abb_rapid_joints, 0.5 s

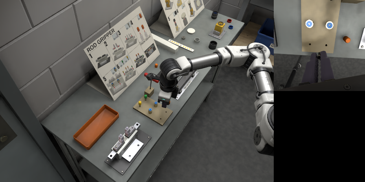R joints 46 92 -86 122 -86 93 39, 637 104 980, 0 0 -100, 59 -80 0, 7. Torso joints 690. Base. Camera 199 556 1854, 51 -35 -78, -56 -83 0
MoveAbsJ [46.2,91.6,-85.7,121.7,-86.4,92.7,39.1], vmax, fine, tool0;
g_MoveTo 7.0;
Set_torso [690.1];
Set_base [0.0,0.0,0.0];

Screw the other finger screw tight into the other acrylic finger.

MoveAbsJ [26.6,95.4,-83.1,113.4,-82.2,94.5,32.7], vmax, fine, tool0;
g_MoveTo 0.5;
Set_base [0.2,0.1,0.0];
